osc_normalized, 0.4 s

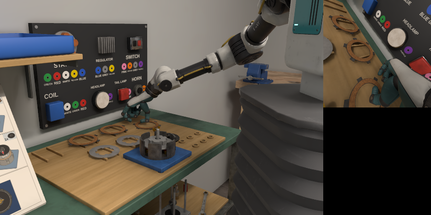R 363 -614 18, 3 -1 -100, 96 -26 3, 19, tips 17 23 107, 17 71 108, 6 43 74, -10 40 66, -22 39 60. Base. Camera 397 515 405, -12 -95 -27, -99 12 1

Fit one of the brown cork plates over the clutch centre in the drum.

[0.004, 0.002, -0.057, 0.000, 0.000, 0.000, 0.60, 0.000, 0.000, 0.000, 0.000, 0.000, 0.000, 0.000, 0.000, 0.000, 0.000, 0.000, 0.000, 0.000, 0.000, 0.000, 0.000, 0.000, 0.000]
